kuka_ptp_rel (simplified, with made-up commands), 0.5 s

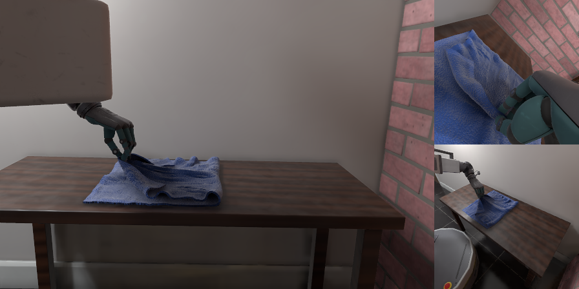R joints -66 66 116 -40 -91 119, 369 390 64, 5 -19 -98, 69 -71 17, 0, tips 18 43 120, 22 57 121, 5 52 120, -13 61 119, -28 78 107. Torso joints 470. Camera -34 -447 310, 64 74 -23, 76 -65 3

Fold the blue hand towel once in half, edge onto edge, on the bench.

PTP_REL {A1 -3.13, A2 -1.16, A3 11.5, A4 0.26, A5 0.12, A6 1.97}
